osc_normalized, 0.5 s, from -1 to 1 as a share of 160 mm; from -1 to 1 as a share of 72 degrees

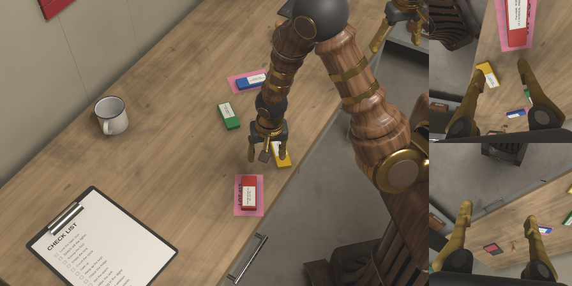R 429 34 241, 0 0 -100, 0 100 0, 100. L 271 411 84, 7 -1 -100, 13 99 0, 64. Camera -432 639 1077, 61 -8 -79, -19 -98 -5

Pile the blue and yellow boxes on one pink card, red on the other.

[0.000, 0.000, 0.000, 0.000, 0.000, 0.000, -1.00, 0.191, -0.219, -0.110, 0.009, 0.037, 0.042, -0.29]
